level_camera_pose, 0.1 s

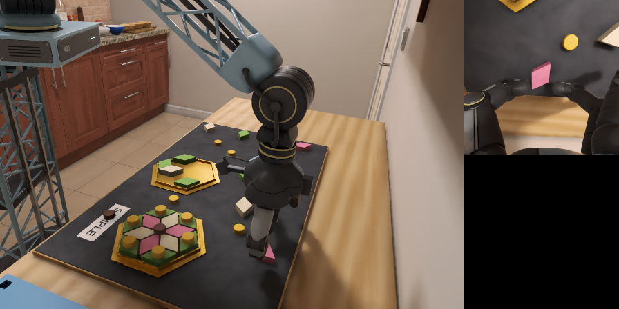R 85 426 488, 0 100 0, 35 0 94, 34, tips 0 -30 158, 30 122 159, 0 27 160, -30 125 157. Camera 478, 2 46 89, 100 -5 0
R521607372500600500535500594034t500500500i500500500m500500500r500500500

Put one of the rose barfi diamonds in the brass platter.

R521608372500600500535500594034i500503497
